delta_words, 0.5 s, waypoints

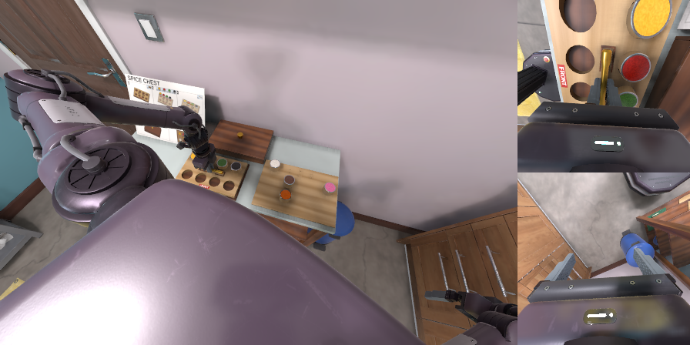R 549 621 -83, 0 100 0, -77 0 64, 110. L -224 670 430, 0 100 0, 28 0 96, 11. Base. Head 40 58. Camera 725, 0 85 52, 100 0 0

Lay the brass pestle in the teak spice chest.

R right 0 L right 2 tipaway 0 close 5 B500500500
